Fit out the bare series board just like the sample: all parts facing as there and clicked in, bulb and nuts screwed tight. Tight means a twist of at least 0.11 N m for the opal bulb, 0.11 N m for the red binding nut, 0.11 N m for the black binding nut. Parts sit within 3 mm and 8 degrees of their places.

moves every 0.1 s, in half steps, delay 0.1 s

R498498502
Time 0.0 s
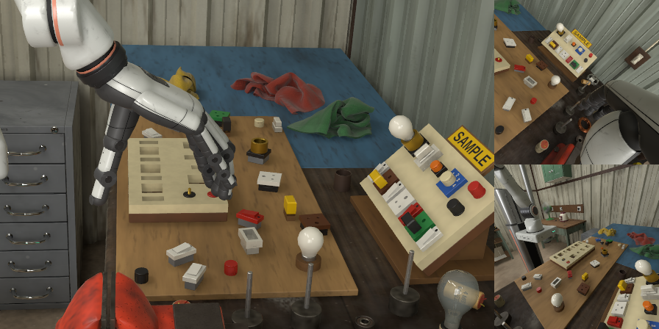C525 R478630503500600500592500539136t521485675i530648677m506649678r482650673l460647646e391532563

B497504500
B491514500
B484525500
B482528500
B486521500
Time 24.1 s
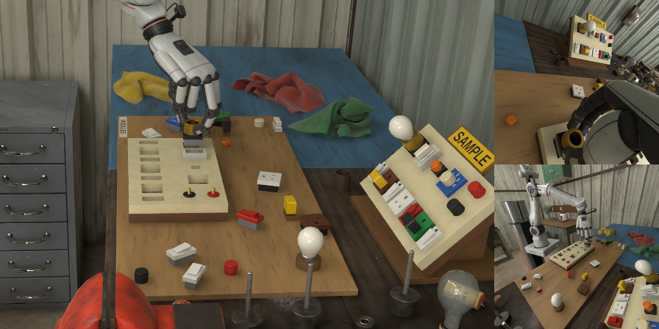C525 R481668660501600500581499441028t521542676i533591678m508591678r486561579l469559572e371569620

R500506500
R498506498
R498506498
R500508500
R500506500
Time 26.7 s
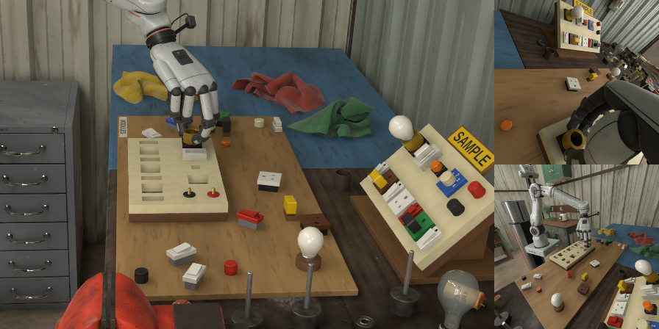C525 R481673660502600499569498428029t517541676i534590678m509593678r486561579l469559572e376571624

R498492498t501498500i500502500m500502500
R498470498t501497500i500503500m500502500
R490458506500484500500t502492500i500510500m500508500r500497504l501498504
R476460518500458500500t503491500i500512500m500509500r500496505l500498504
R462472528500438502500t503493500r500497509l501497508
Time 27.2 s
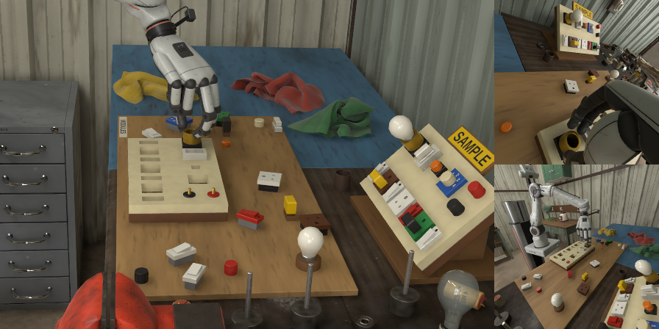C525 R480668661501600499572498431039t518536676i534595678m509597678r486560581l469559573e374570623

R456482536500428502500i500503500r500499507l501499505
R456490540502422502500t501499500r500500506l501500504
R454492538502422502500l501500502
R454494534504426502500r500500503l500500502
R458496534504432502500r500500503l500500502
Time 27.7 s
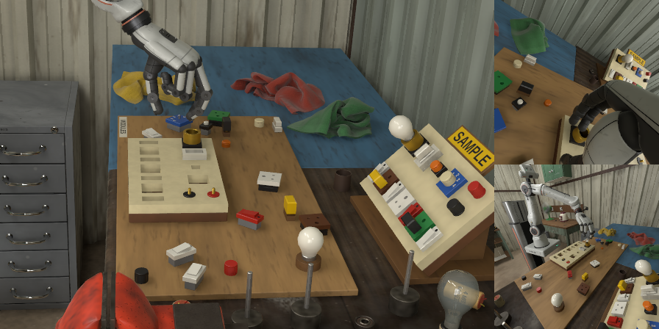C525 R469664671500600498600500492054t521529676i534604678m509604678r486557591l470556581e358566611

R464498530504440502500l500500502
R468500528504448502500
R472500524504454500500l501499501
R476504520504458500500
R480504518504462502500
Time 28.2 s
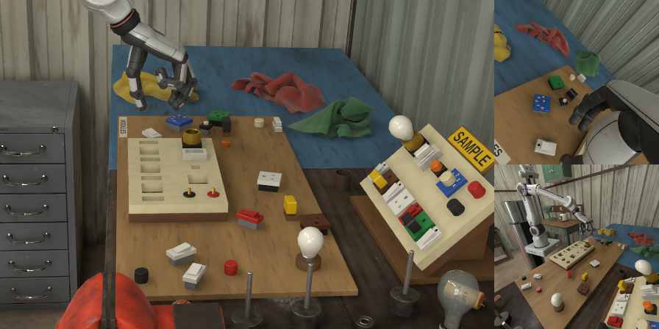C525 R460664679500600498589501545054t521529676i534604678m509604678r486557594l469556584e351566606

R482506514504470502500
R488504510504480502500
hold
R498500500502498502500
hold
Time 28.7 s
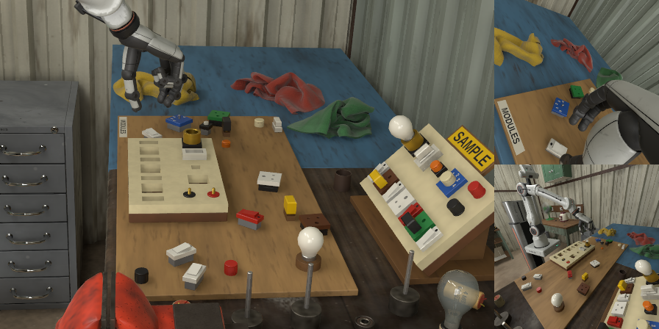C525 R456665683500600500576500565054t521529676i534604678m509604678r486557594l470555584e351566606

hold
R502522498t501505500i500495500m500494499
R504544496500502500500
R502558496i500494500m500494500
R502554496t500503500i500495500m500496500
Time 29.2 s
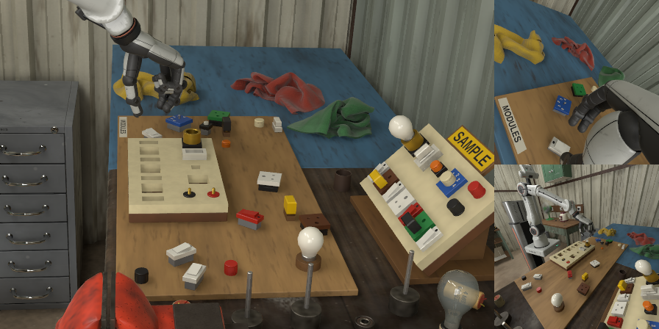C525 R457670683499600500576501565046t521533676i534600678m509600678r486557594l470555584e353566607

R500546498t500503500
R498536500t500503500
R496528500t500501500i500498500m500499500
R498526498t500507499i499496499m500496499r500500497l500500498
R500512500t500501500i500499500m500499500r500500499l500500501
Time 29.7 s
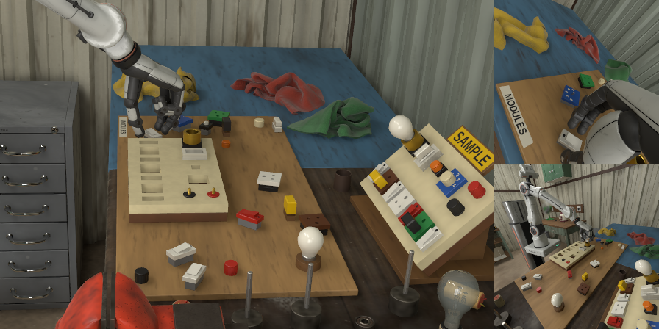C525 R457682683499600500576501565037t522536676i534595678m509596678r486557594l470555584e358566610

Ri500502500m500501500r500500501l500500501
R498498498t500498501
Rr500500501
Rt500502500i500497500m500498500
Rt500506500i500495500m500496500
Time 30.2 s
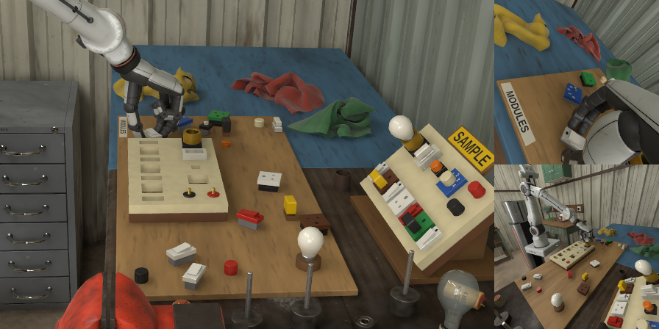C525 R456684683500600500576500564036t521538677i534595678m509595678r486557594l470555585e359566611

Rm500496500
Rt500505500i500495500m500496500
Rt500504500i500495500m500496500
Rt500504500i500495500m500496500
Rt499500500i500499500m500496500
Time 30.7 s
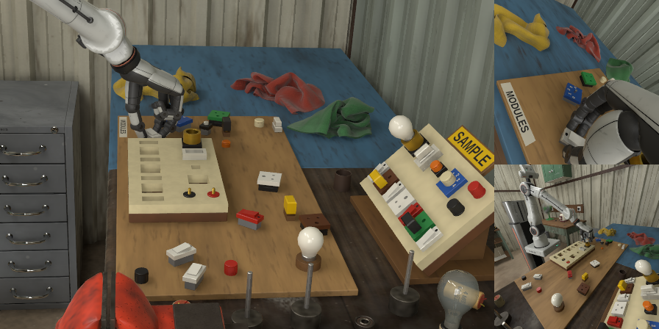C525 R456684683500600500576500564023t522545677i534588678m509589678r486557594l470555585e359566611

Rt500504499i500498500m500499500r500500499
Rt501511497i499495498m500497498r500500496l501501497
Rt502517495i499492497m500495497l501501496
Rt502518495i498492497m500493497r500500496
Ri498491497r500500496l501501496
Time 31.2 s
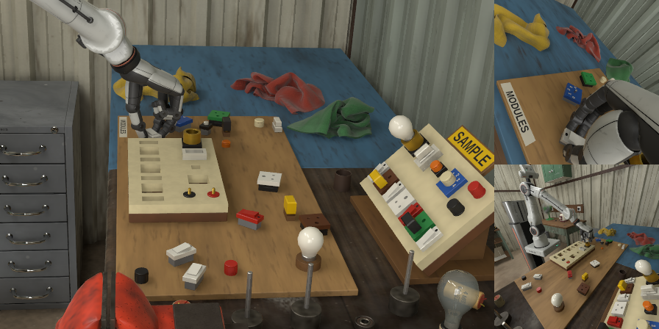C525 R456684683500600500576500564019t522546676i534586678m509588677r486557591l470556582e359566611

Rm499493497r500500496
Rr500501496l501501497
Rr500501496l500501497
hold
Rr499501496l500501497
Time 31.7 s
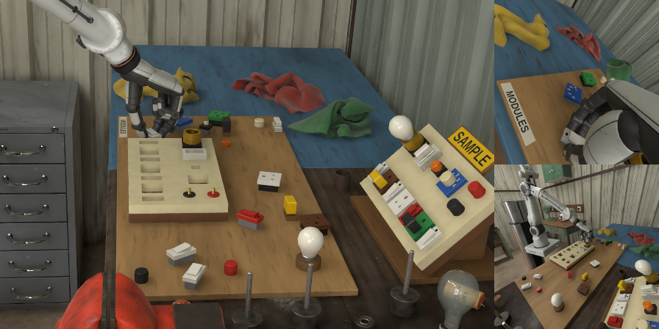C525 R456684683500600500576500564019t522547676i533586678m508588677r486558585l470558577e359566611

R498496500
R498490498500502500500r499501497l500501497
R498486498500512500500
R498484498500522500500t501517495r500502498
R498486496500526500500
